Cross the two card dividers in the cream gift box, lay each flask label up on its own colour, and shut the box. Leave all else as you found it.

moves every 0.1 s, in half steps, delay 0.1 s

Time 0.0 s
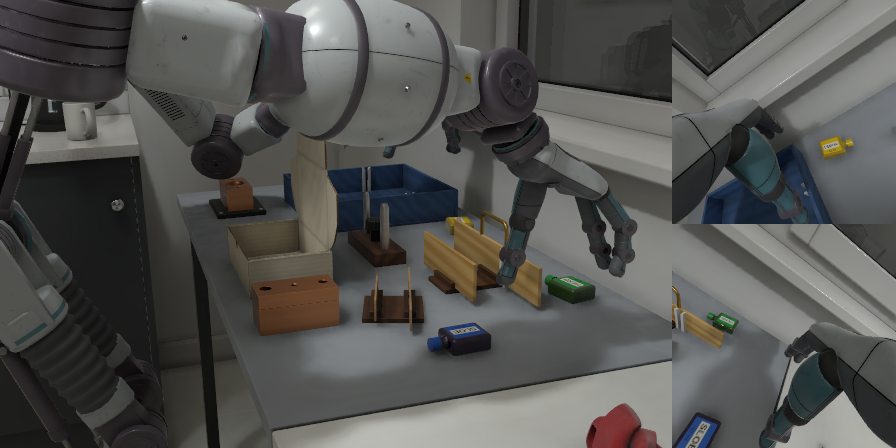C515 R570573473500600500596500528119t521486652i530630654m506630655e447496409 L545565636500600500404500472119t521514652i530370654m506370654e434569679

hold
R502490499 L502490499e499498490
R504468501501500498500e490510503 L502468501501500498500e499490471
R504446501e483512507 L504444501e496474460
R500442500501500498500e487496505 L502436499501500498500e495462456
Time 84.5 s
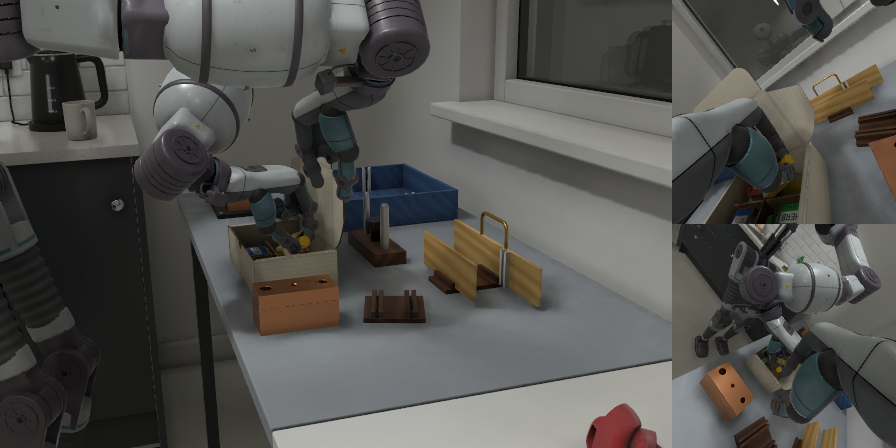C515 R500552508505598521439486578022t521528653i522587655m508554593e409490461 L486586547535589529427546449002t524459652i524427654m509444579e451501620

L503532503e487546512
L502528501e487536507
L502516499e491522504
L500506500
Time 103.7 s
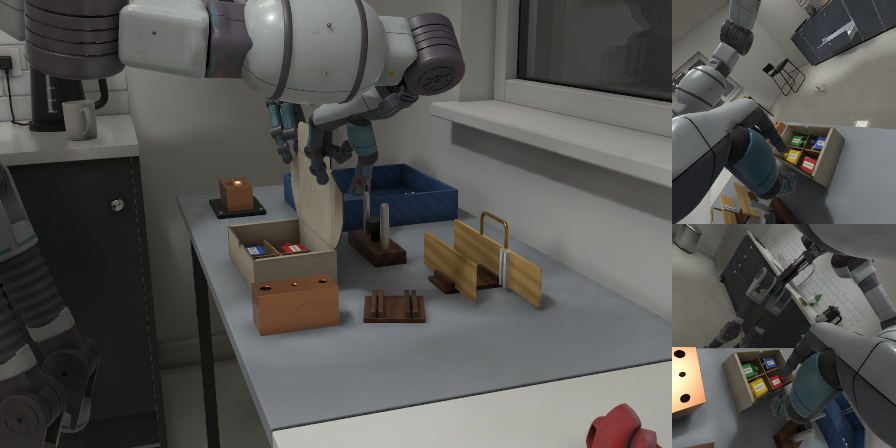C515 R502558537493595530417478551022t521528653i522587655m508554593e427497481 L482561601511595470536524590022t522471653i523412654m508446593e440474732

R499518502 L501518496
R501512502 L501510498
L500506500
hold
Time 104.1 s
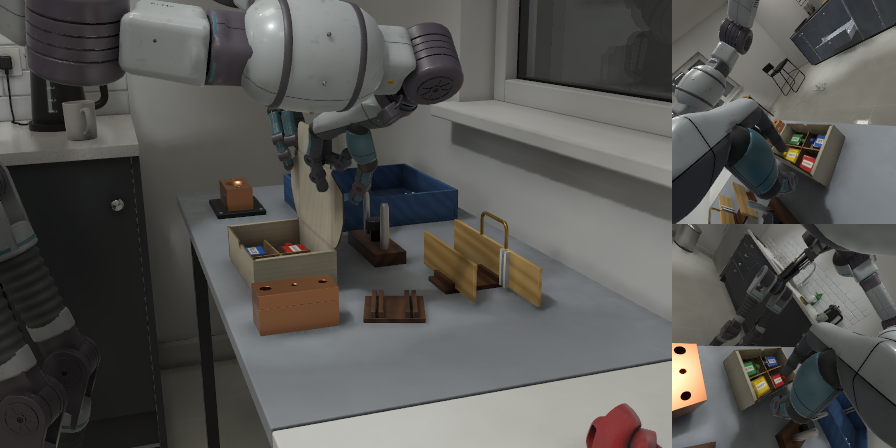C515 R502561537493595531417478551022t521528653i522587655m508554593e427498481 L482563600511595470536524590022t522471653i523412654m508446593e441476731

hold
R500500500
Rt500502500i500497500 Lt500498500i500501500
Rt500505500i501495500 Lt500495500i500504500
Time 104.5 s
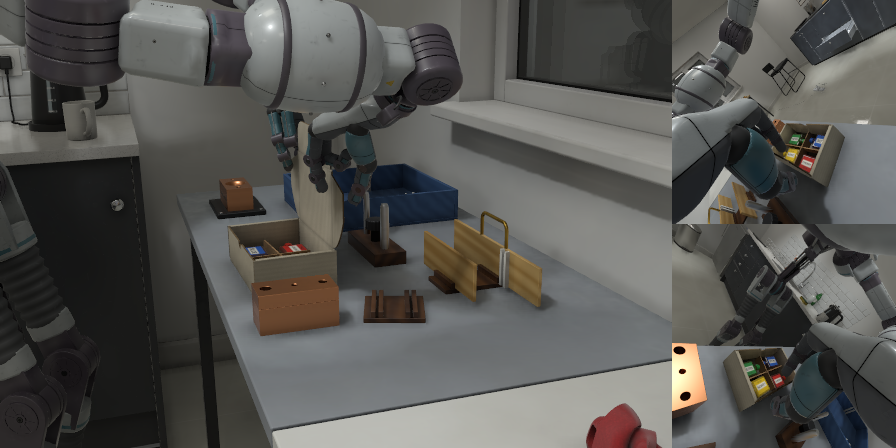C515 R502561537493595530417478551022t521529653i522587655m508554593e427498481 L482563600511595470536524590021t522471653i523413654m508446593e441476731

Rt500505500i501494500
Rt500504500i501494500 L500500500t500496500i500504500
Rt500504500i500495500 Lt499496500i500504500
Ri500495500 Li500504500
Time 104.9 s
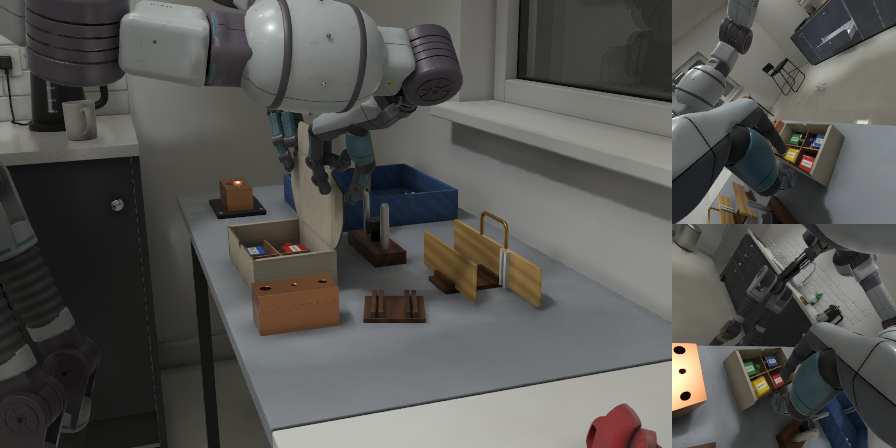C515 R502561537493595530417478551012t522534653i524580655m508554593e427498481 L482563600511595470536524590013t522465653i523417655m508446593e441476731

Rt500504500i500495500 Lt500497500i501504500
Rt500504500i501495500 Lt500496500i500504500
Rt500504500i501494500 Lt500496500i500504500
Rt500504500i501494500 Lt500496500i500504500
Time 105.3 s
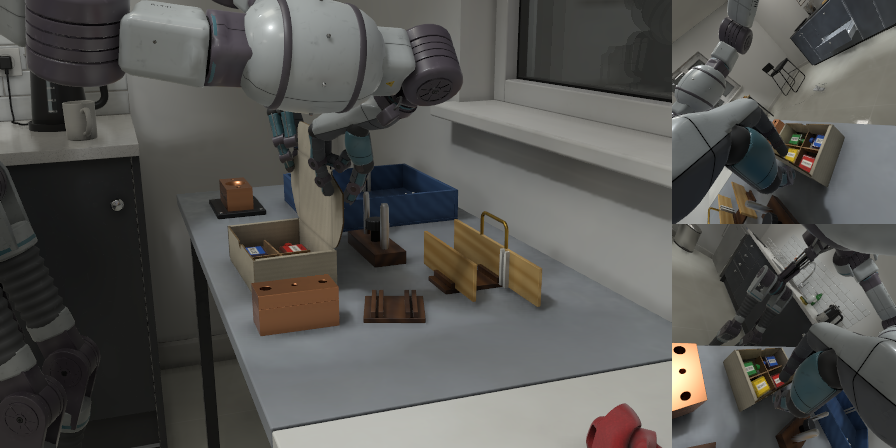C515 R502561537493595530417478551005t522539653i524573655m508554593e427498481 L482563600511595470536524590006t521461653i523422655m508446593e441476731

Rt500505500i501494500 Lt500496500i500504500
Rt499500500i501494500 Lt500496500i500502500
Rt500502499i500497499 Lt500496500i500499500
Rt501506498i500495497m500500498 Lt500496500
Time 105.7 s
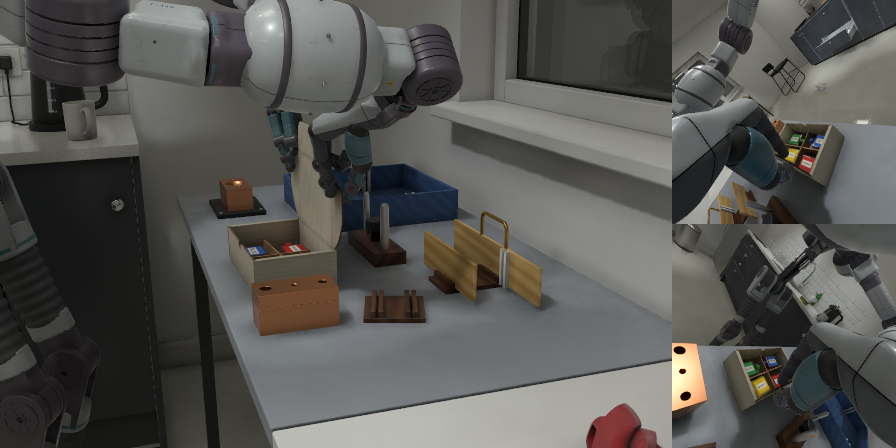C515 R502561537493595530417478551001t521540653i525568656m508554593e427498481 L482563600511595470536524590001t521457653i524424655m508446593e441476731

Rt502509498i501494497m500499496 Lt500498499i500503499
Lt501496498i501507498m500500497
Ri501493498m500500496 Lt501498499i501505499m500501496
Rt501507498i501492497m500500496 Lm500500496
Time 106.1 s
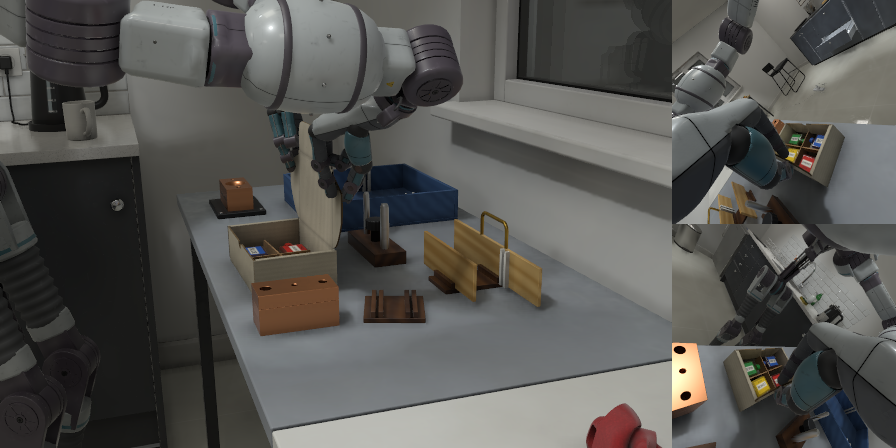C515 R502562537493595530417478551000t521543653i525568655m508553589e427498481 L482563600511595470536524590000t521455652i524427654m508446590e441476731

Rm500500496 Li500502500m500500496
Rt501508498m500500496 Lm500500496
Rm500500496 Lt500497499m500500496
Rt502508498i501493498m501500496 Li500503499
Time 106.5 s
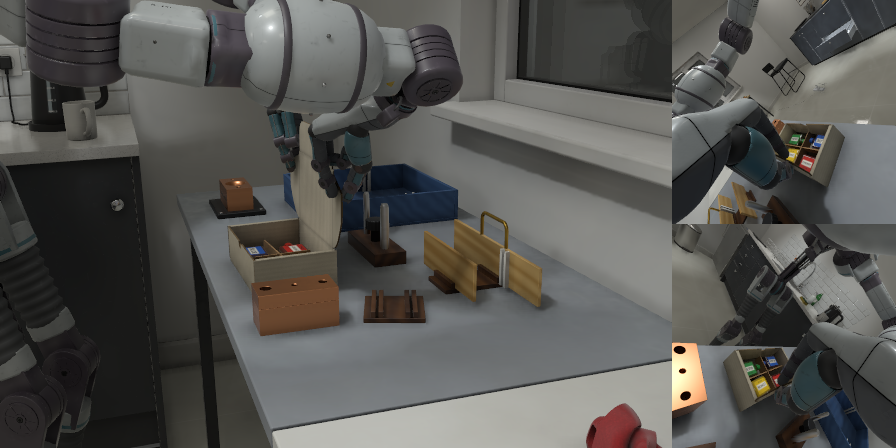C515 R502562537493595530417478551000t521543653i525567654m508554583e427498481 L482563600511595470536524590000t521455653i524427655m508446585e441476731

Lt501496499m500499498
Rm500501497 Lm500499498e493520504
Le486538508
Lt501496499i500504499m500500498e482548509
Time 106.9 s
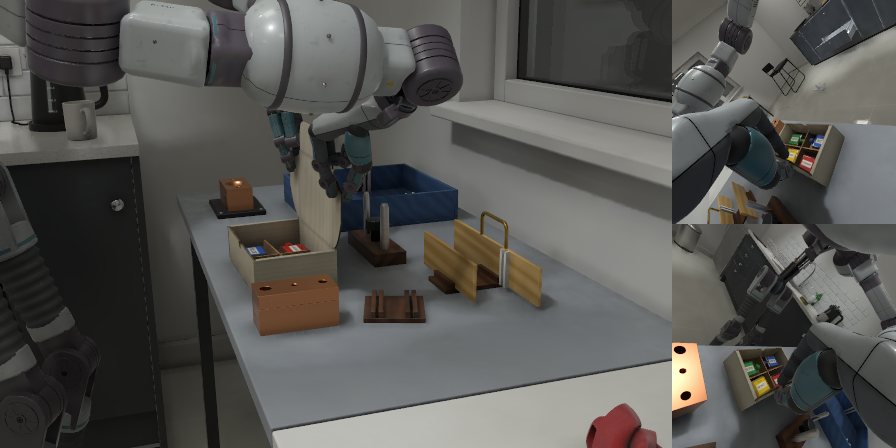C515 R502562537493595531417478551000t521543653i525567654m509555579e427498481 L482563600511595470536524590000t521454652i524427654m508445583e439480732

Rt502508498i501492498m500501499 Lt501495499m500500498e481550507
Lt502494499i501505499m500500497e481550505
Lt502494498i501506498e480550503
Rt502509497i501492497 Lt501494498i501507498e480552501
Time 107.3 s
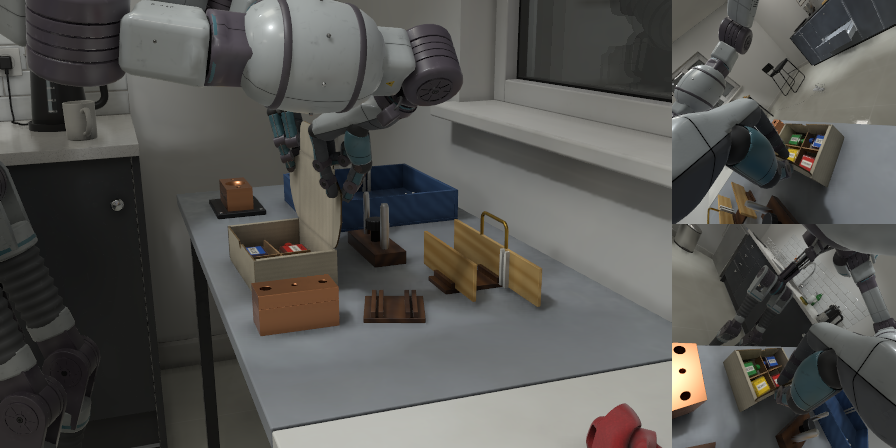C515 R502561537493595531417478551000t521543653i525566655m509555578e427498482 L482563600511595470536524590000t522453652i524428654m509445580e435491733

Lt501493498i501508498e479554499
Li501507498m500499499e479552497
Le478552495
Lt502493498i501507498e478554493
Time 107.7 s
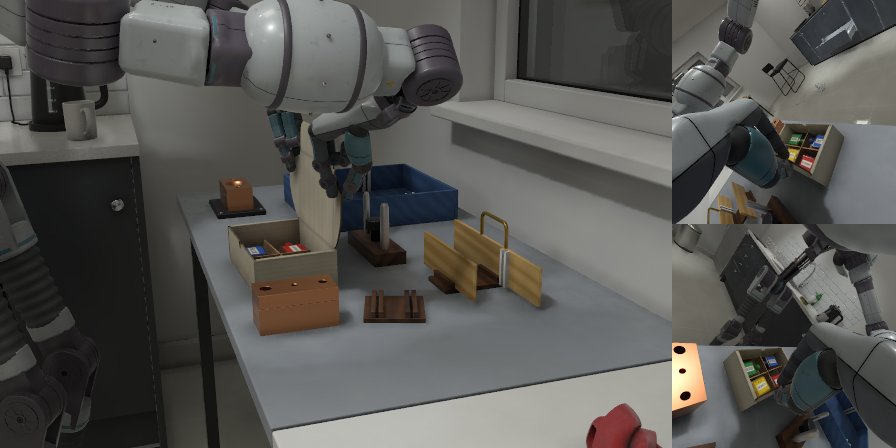C515 R502561537493595531417478551000t521544652i525566655m509556578e427498482 L482563600510595470536524590000t521453652i524429654m509444579e431502733

Le477556492
Rt503509498 L500500500e477554490
Le478554487
Le477554483
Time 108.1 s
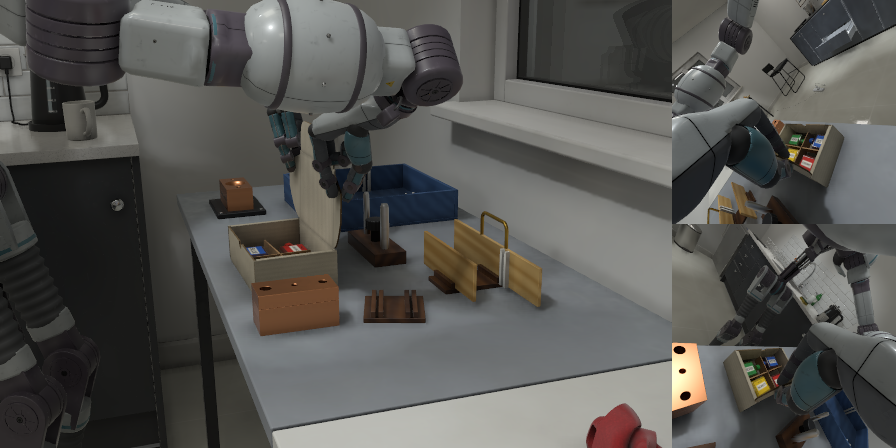C515 R502561537493595531417478551000t521544653i525566655m509556578e427498482 L482563600510595470536525590000t521453652i524429654m509444579e426514731

Le476556481
Le475556477
Le475558476
Le474556472
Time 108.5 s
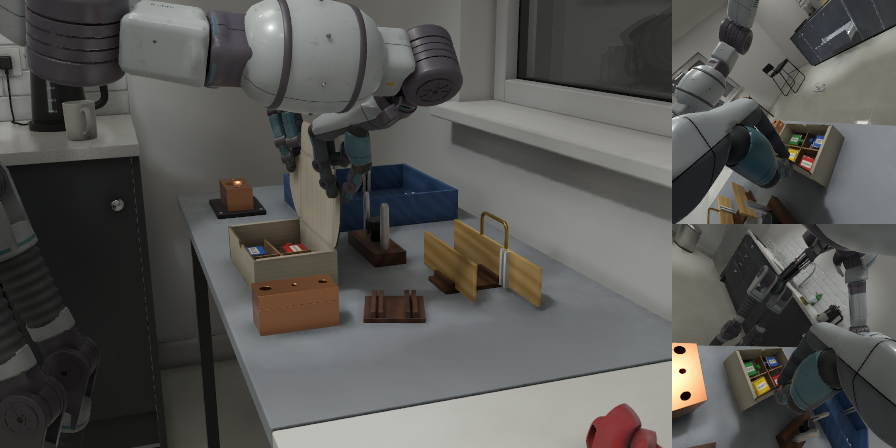C515 R502561537493595531417478551000t521544653i525566655m509556578e427498482 L482563600510595470536525590000t521453652i524429654m509444579e420526726

Le473556468
Le474554465
L500500500e475554461
R500500500500502500500 L500500500502498499500e475552461
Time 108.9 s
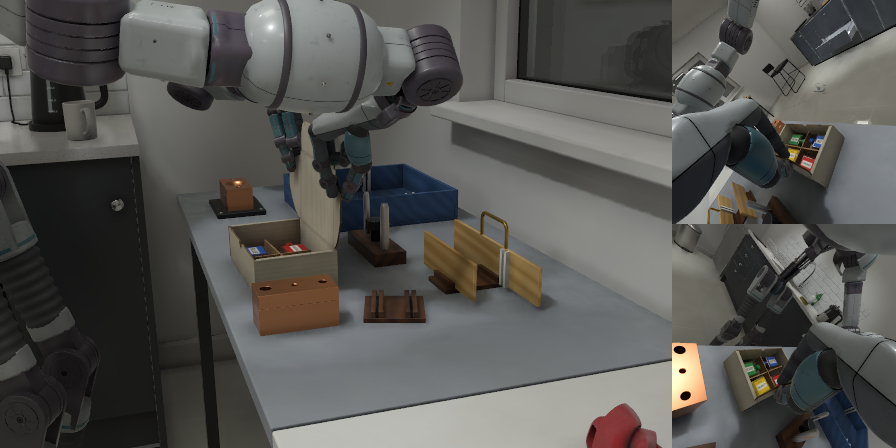C515 R502561537493595531417478551000t521544653i525566655m509556578e427498482 L482563600510595469536525590000t521453652i524429654m509444579e415538719

R498500499502506499500 L498500499501494498500e477534477
R494500500502508499500 L495500497499492498500
R489498499502510499500 L493500496499490498500
R487500499502512501500 L488500495498488501500
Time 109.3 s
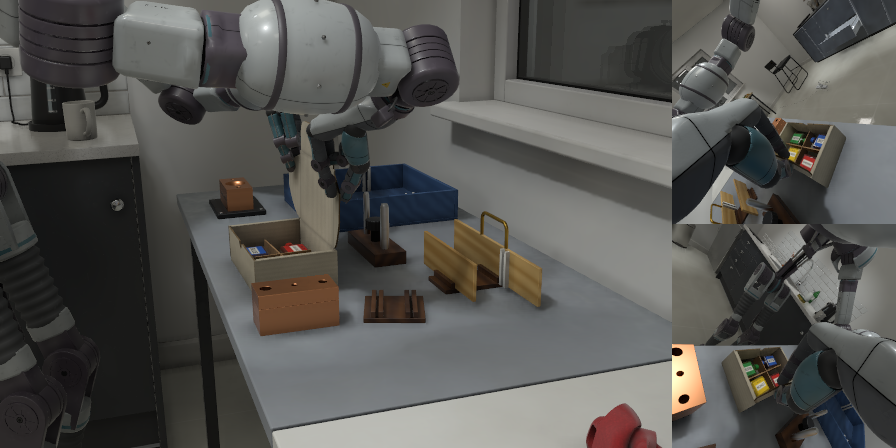C515 R501561537495595532419477555000t522544653i525566654m509556578e424499479 L481563600513595470532525592000t521453652i525429654m509444579e411543716

R485500498502512501500 L485500491498488501500
R484500500502512499500e476498473 L487500491499488498500
R484500500502516499500 L487500489499486498500t503492498
R484498502502520499500 L489500488499480498500
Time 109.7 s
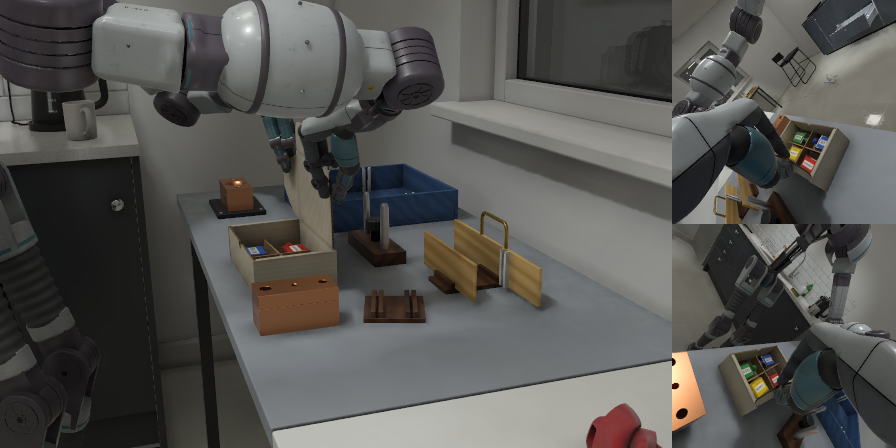C515 R498561536498594533425477562000t522543653i525565654m509556578e419499474 L478563598516594471523525594000t521454652i525431654m509444579e407544718

R483500505501526498500 L488500487501474498500
R483498507501530498500 L490500484501468498500
R484498508501534498500 L489500482501466498500
R484500510503534495500 L492500484501466498500
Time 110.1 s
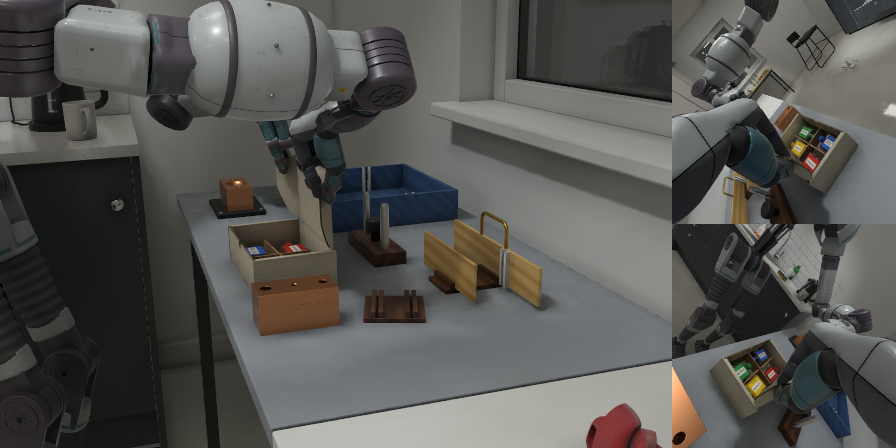C515 R495561537506595532439478576000t523543653i525564654m509556578e410500466 L477563596522595477503523597000t523453653i525431654m509444579e402547719

R486500510503534495500e448494458 L493500483503466497500
R486500510501534496500 L495500483503466497500
R488500511499532496500 L497500482503468497500
R490500515498530494500 L501500481505470497500
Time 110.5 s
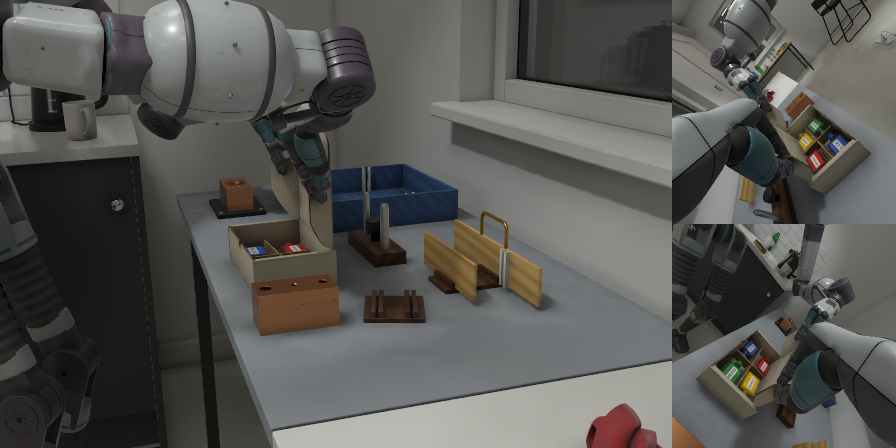C515 R493561539517594528459480589000t523544653i525564654m509556578e399498457 L476563593528595485480521596000t523452653i525432654m509444579e397553714

R492500517498530494500 L503500479508470498500
R492500517498530494500t501509497i501495498 L503500479508468498500t500493498
R491502515497530495500t500509497 L503502481508468498500
R491502513497528495500 L500502484507470496500
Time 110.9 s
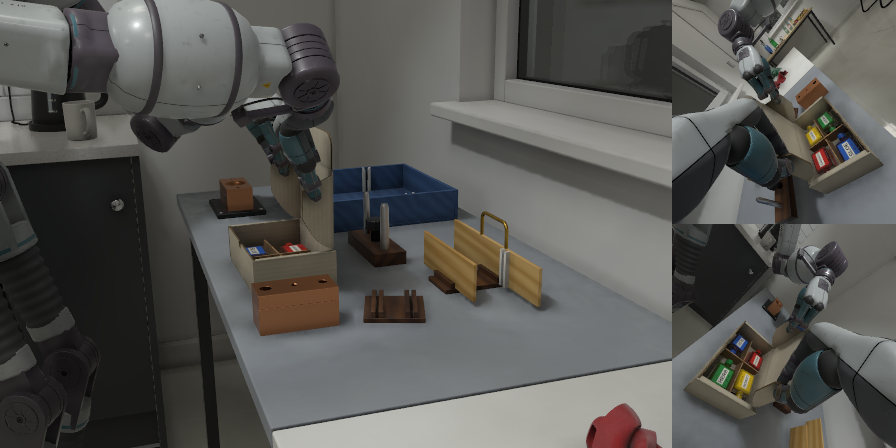C515 R492561542525594521479484596000t524545652i525564654m509556578e392497453 L476563590531595497459516590000t524451652i525432654m509444579e396559704

R489502507498524492500t500508498 L498502486507476496500
R488502503499516490500 L495502489507484494500
R485506498501508489500 L487506491508492490500i501505499
R478510495503502487500 L479510491509498487500
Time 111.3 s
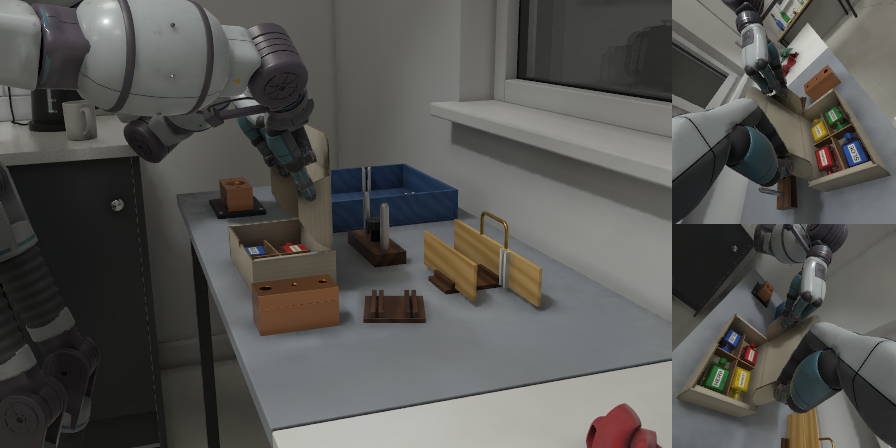C515 R490562543534593517490486598000t524546653i525565654m509556578e385495449 L475564588535594505449514585000t523451652i525432654m509444579e393563698

R476512494502498485500e464490482 L477512492509502487500
R476514494500498484500e465490484 L477514490509502487500t500493498
R478514493499500482500e463494485 L477514490510500485500i501505498
R476516494501500481500t499507498 L477518490510500483500
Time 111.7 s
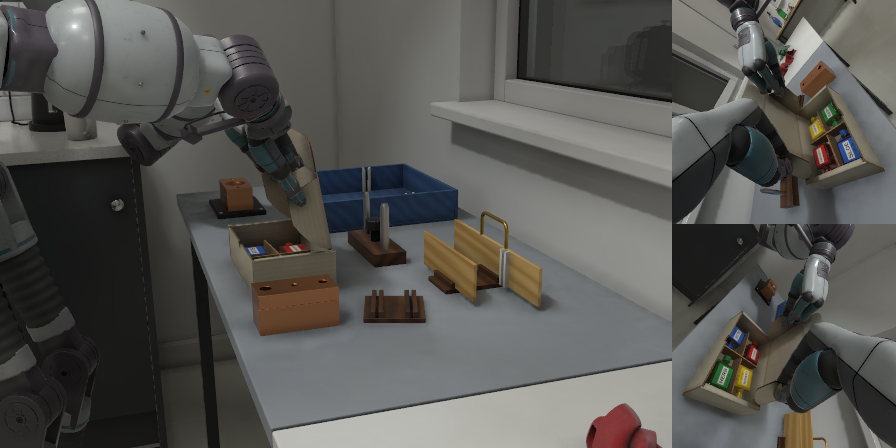C515 R485564541545588517488487598000t524546653i525565654m509556578e377493445 L471566587544589511451514586000t523451652i525432654m509444579e389564697

R476518494503500481500 L477520490512500482500
R478520493503500479500 L479520489512500482500
R478522493500500477500t500508498 L479522489512500482500
R478524495500500477500 L477524492514500482500
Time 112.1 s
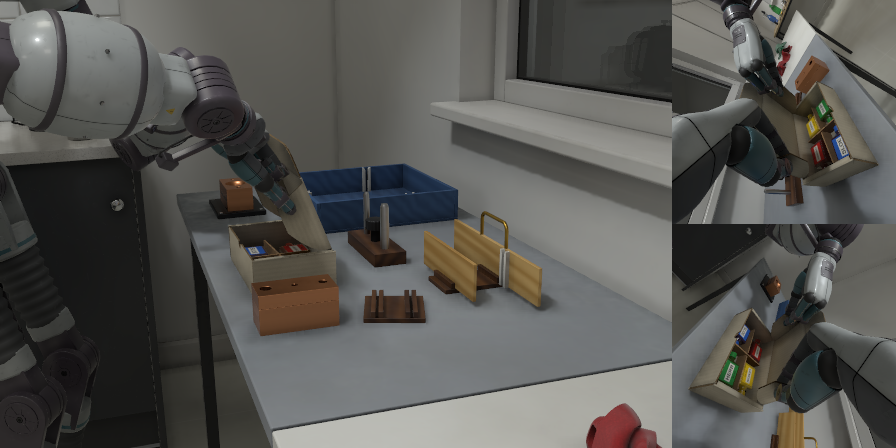C515 R481568540557580518487488598000t523546653i525565654m509556578e369493443 L466569585555582518452513587000t522451652i525432654m509444579e384567696

R480524495502500477500 L479526491513500480500
R481526497502500477500 L481528491513500480500
R482528496502500477500 L481530491513500480500
R485528498502498477500 L483532492513500480500
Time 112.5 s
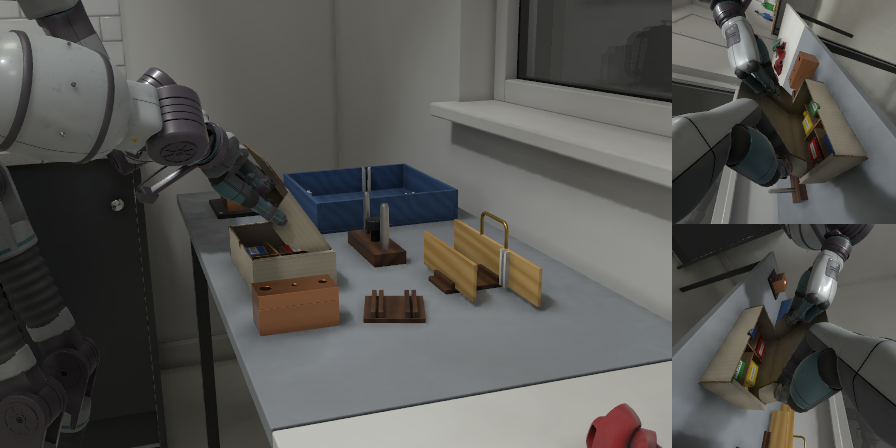C515 R477572539570569519485489598000t523546653i525565654m509556578e361495441 L463574584566571526454511588000t521451652i525432654m509444579e378569695

R485530498502500475500 L485532491513500480500
R487528497502500475500e458538507 L486530493513500480500
R489526499502500477500e457544511 L488530493514500482500
R491524498503500479500 L490528494512500482500
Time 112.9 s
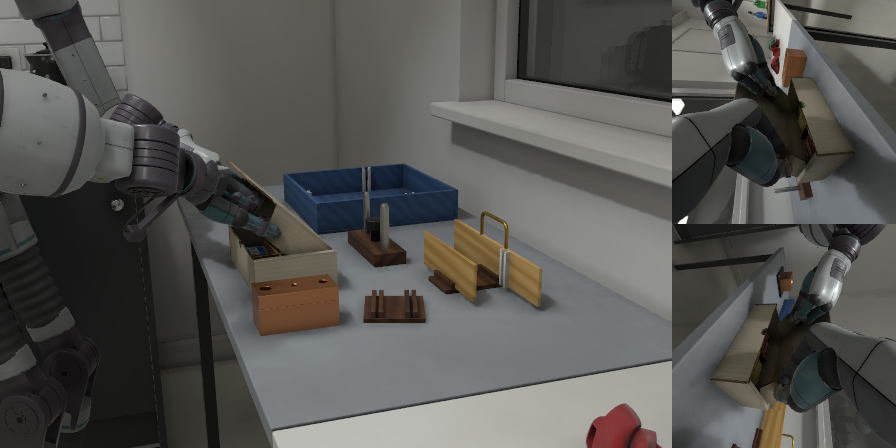C515 R474578538581556520482491598000t523546653i525565654m509556578e352503443 L460579583575558532455509589000t521451652i525432654m509444579e372571694

R492522500503500479500 L492526494512500482500
R494522500501500481500 L493528496510500485500
R496514501501502487500 L495518497508500490500
Lt504493498
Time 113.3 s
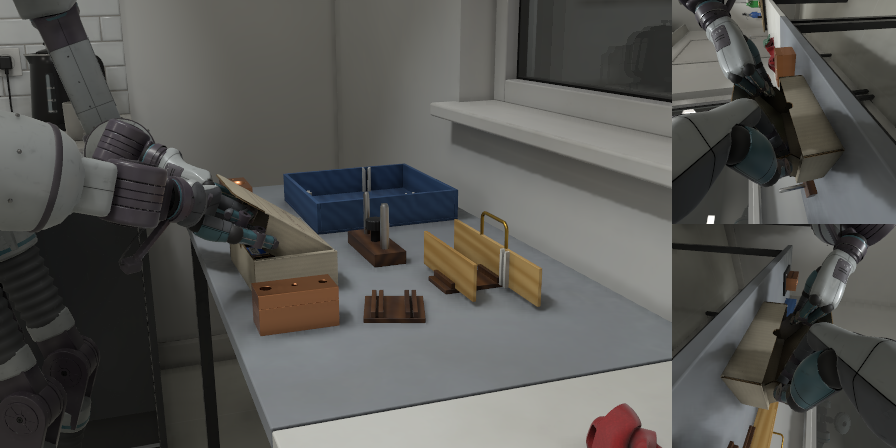C515 R473581537587545520482492598000t523545653i525565654m509556578e343514447 L459583582581547536456508589000t521451652i525432654m509444579e369572694

R502500501499500498500
Rt499507497i501496499
Rt499505498 L499506498
Rt500502500i500499500
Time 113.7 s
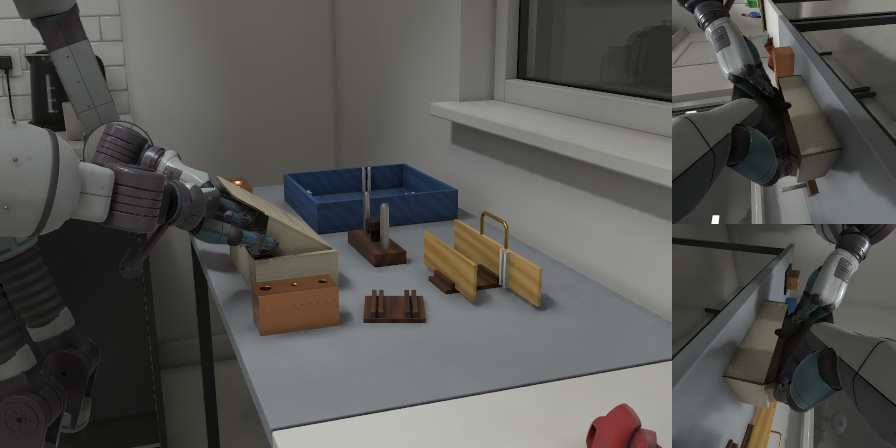C515 R473581537588544520482493598000t523545653i526565654m509556578e342515448 L459583582581546536456508589000t521451652i525432654m509444579e369572694

Rt500500501i499500500
Ri500501500
Rt500500499i500502499
Rt500500499i500502500
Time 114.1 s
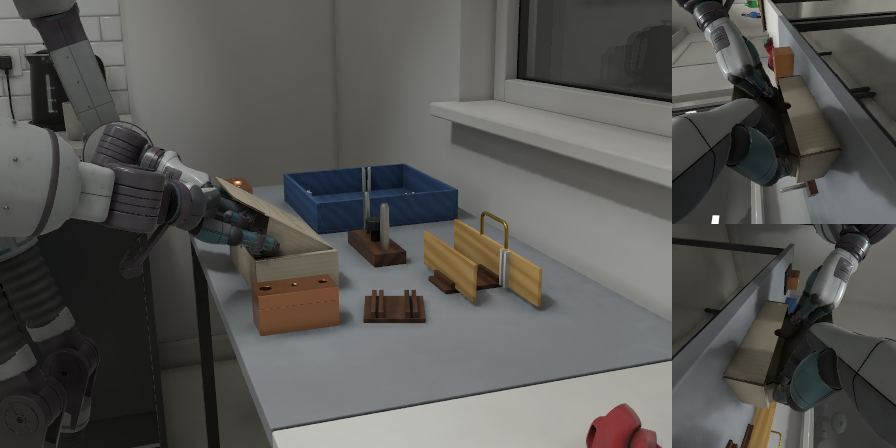C515 R473581538588544520482493598000t523543654i525565654m509556578e342515448 L459583582581546536456508590000t522451652i525432654m509444579e369572694

Rt500498499i500504500
Rt499494499i499509500m500499503
Rt498491499i498513501m500500505
Rt498487499i498515501m500497507
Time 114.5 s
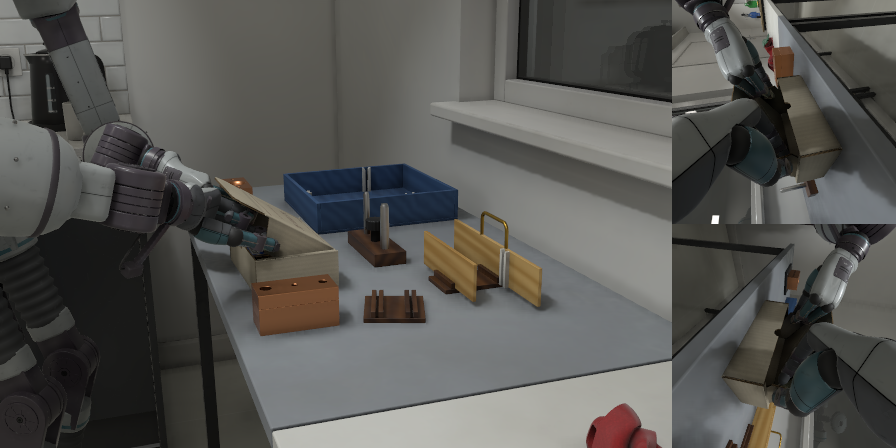C515 R473581538588544520482492598008t523536653i524574654m509555581e342515448 L459583582581546536456508590000t522451652i525432654m509444579e369572694

Rt499489500i498514501m500499508
Rt499490501i498512500m500501505
Rt500491501i498511500m500501505
Rt500490501i499511500
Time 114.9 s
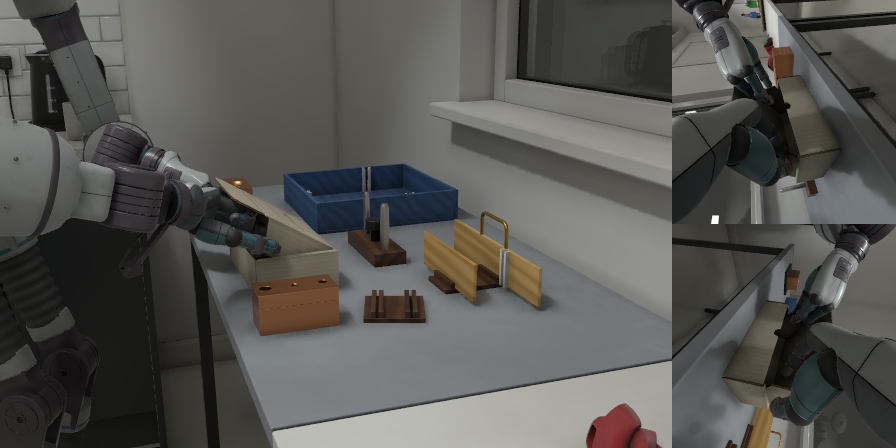C515 R473581538588544520482493598030t521523653i522591655m509554589e342515448 L459583582581546536456508590000t522451652i525432654m509444579e369572694

Rt500489500i499511500m500500503
Rt500490500i500511500m500500503
Ri500507500
Rt500498500 Lt504492498i500505499
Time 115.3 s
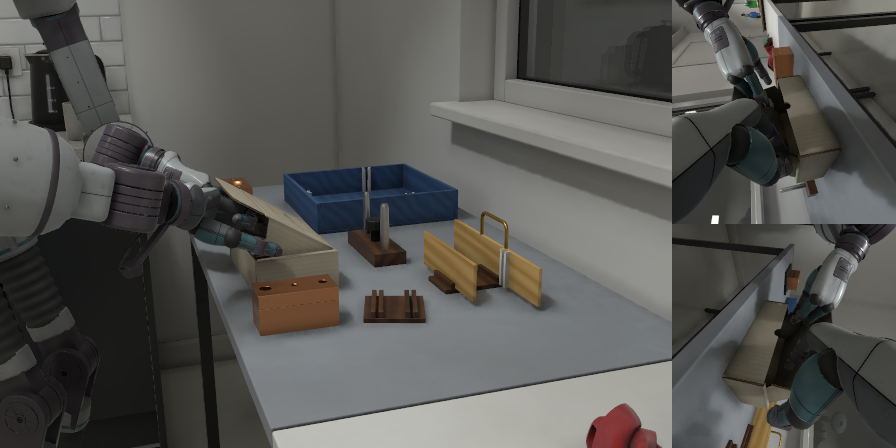C515 R473581538588544520482493598048t521511654i521605655m509554593e342515448 L459583582581546536456508590000t522451652i525432654m509444579e369572694

hold
Rm499501500
hold
R500500500
R498500499
R491498498e488502501
R482496494m501500500e477502500
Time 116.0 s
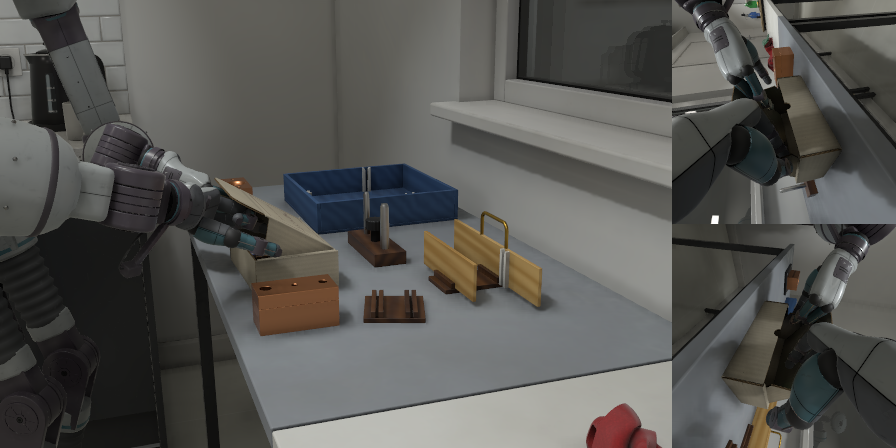C515 R472581538588544520482493598049t521511653i521605655m508555593e341515448 L459583582581546536456508590000t522451653i525432654m509444579e369572694

R471492491e465498499
R463490487e456492497
R463484485501502502500e457484495
R467488478500504508500e466476490
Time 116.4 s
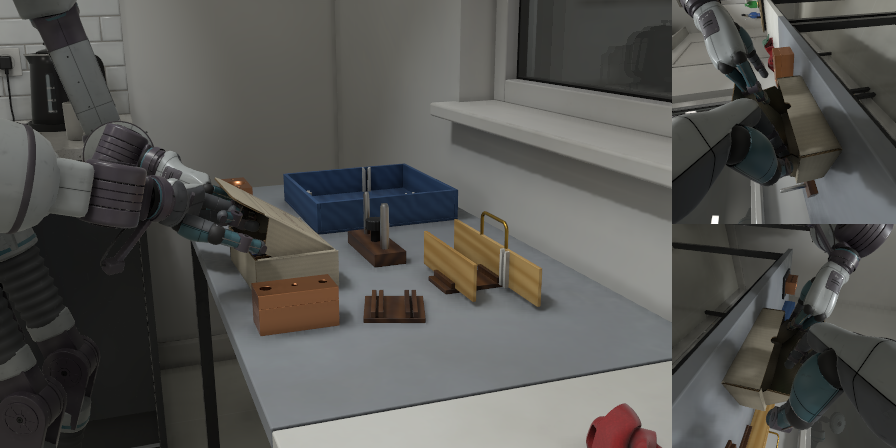C515 R465579535587545519482492598049t521511654i521605655m509555593e333513447 L459583582581546536456508590000t522451653i525432654m509444579e369572694

R480484454498506515500e478456481
R490482430497508521500e493436473
R502480427496510526500
R508480436496512526500
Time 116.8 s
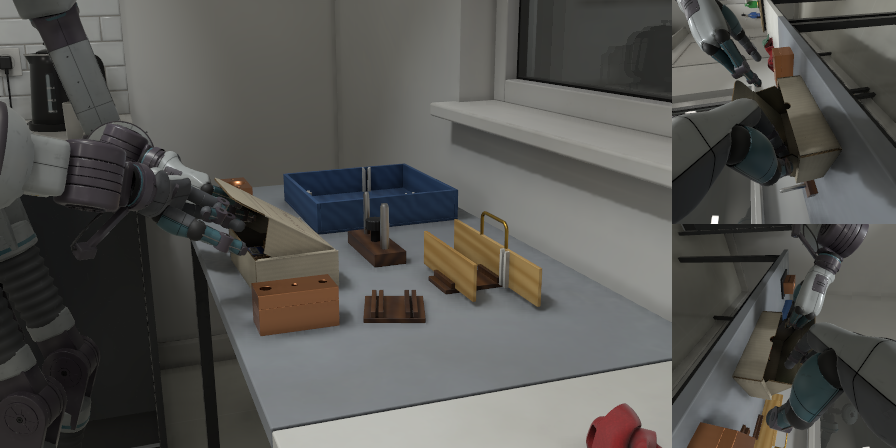C515 R462576523581557514489492599049t521511654i521605655m509555593e332500441 L459583582581546536456508590000t522451653i525432654m509444579e369572694

R516470452499514527500
R516464467499518529500e542420479
R520456474499518529500e535436485
R521452478499518529500e529454490
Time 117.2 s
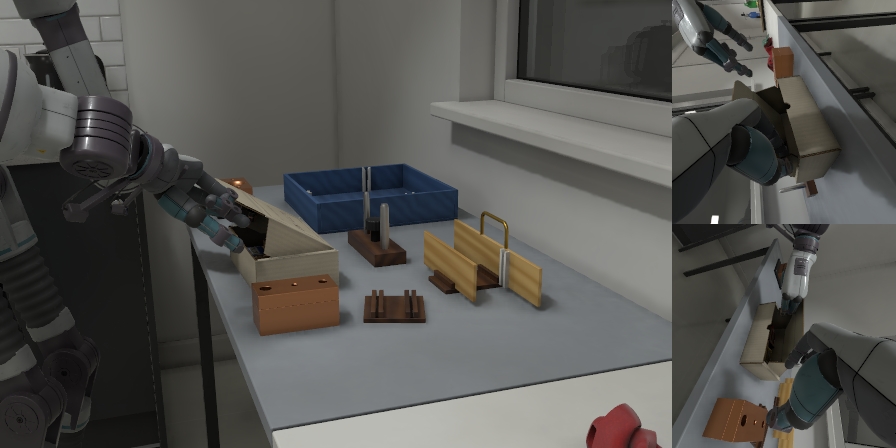C515 R465568514569572504502492600049t521511654i521605655m509555593e340483436 L459583582581546536456508590000t522451653i525432654m509444579e369572694

R524452481500520531500e526472495
R527448485500520531500 L502498499
R529454490500520531500
R527464493500520531500
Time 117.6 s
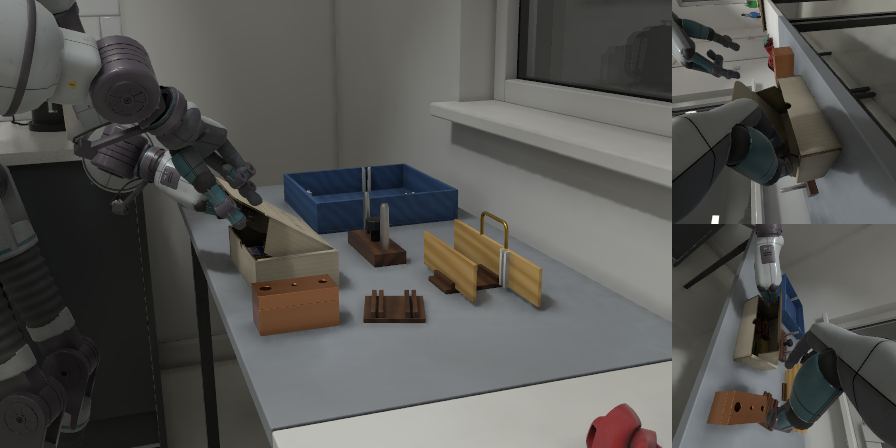C515 R470559511551586496518494598049t521511654i521605655m509555593e345481436 L459583582581546536456508590000t522451653i525432654m509444579e369572694

R531472498497520530500
R530484503497520530500
R528494511495518530500
R527498518493518529500
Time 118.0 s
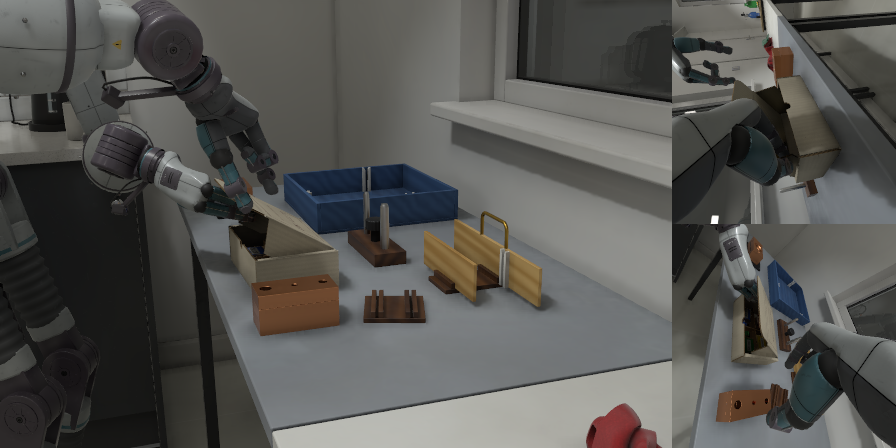C515 R475555511530595488532501595049t521511654i521605655m509555593e355491439 L459583582581546536456507590000t522451653i525432654m509444579e369572694

R527498526491518529500
R528500534489516530500
R530502542489516530500
R529504548491516529500
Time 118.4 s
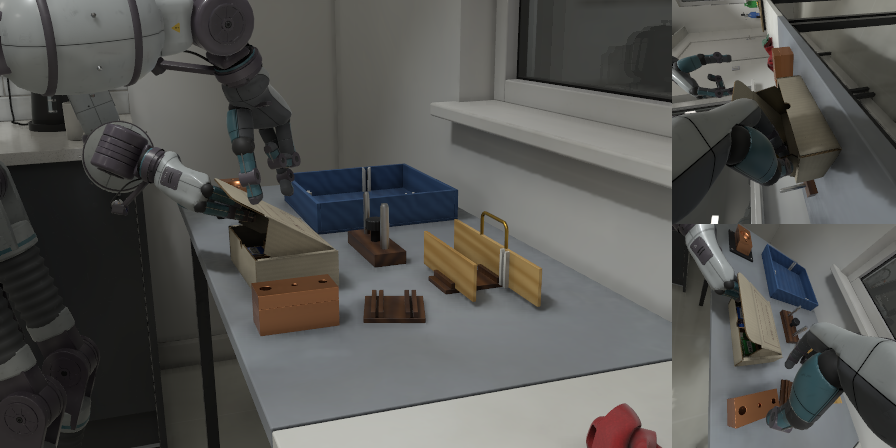C515 R480555517507598480541516590049t521511654i521605655m509555593e372502447 L459583582581546536456507590000t522451653i525432654m509444579e369572694

R531504556491518529500
R531506562491518529500
R532510568491516529500
R531512572491516529500
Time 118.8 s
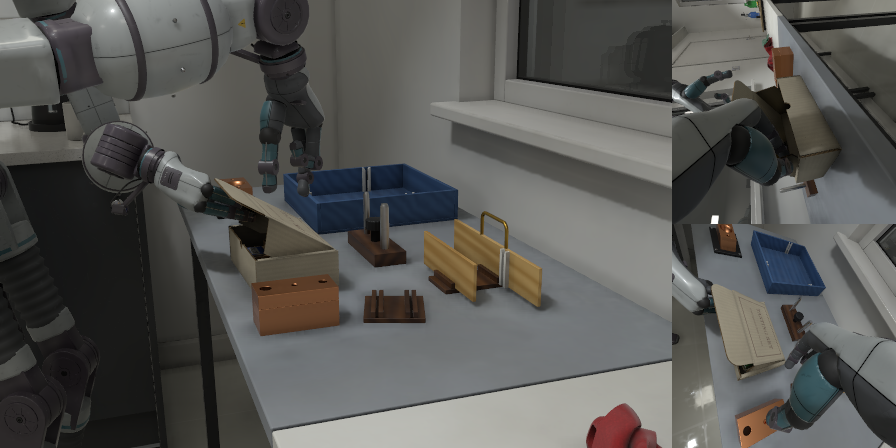C515 R485557530483595475547530583049t521511654i521605655m509555593e392511459 L459583582581546536456507589000t522451653i525432654m509444579e369572694

R531514579491516529500
R531518585491516529500
R532522591491516529500
R532522589491516527500
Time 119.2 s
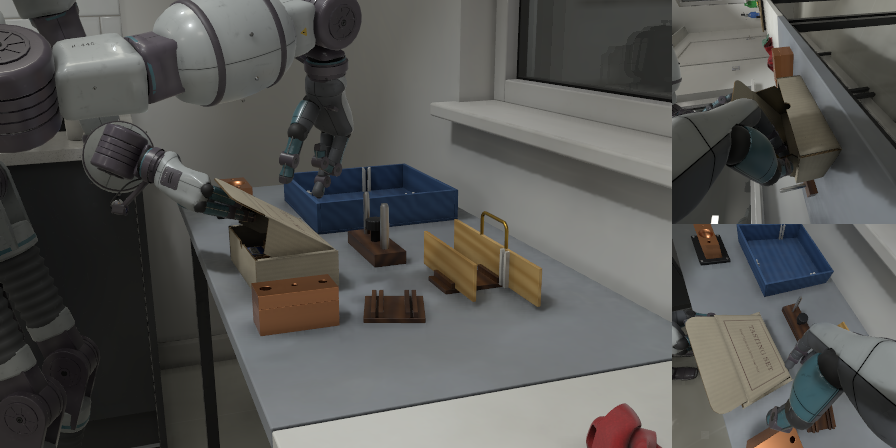C515 R490560547459587472548546574049t521511654i521605655m509555593e412516477 L459583582581546536456507589000t522451653i525432654m509444579e369572694

R520514561494510518500
R506506523
hold
hold
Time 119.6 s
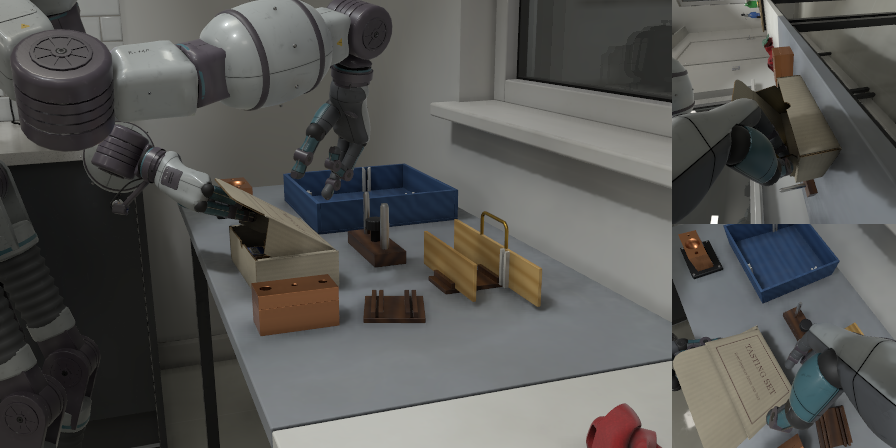C515 R492562555451582472547552571049t521511654i521605655m509555593e419517485 L459583582581547536456508590000t522451653i525432654m509444579e369572694

hold
hold
R502502501
R502502501
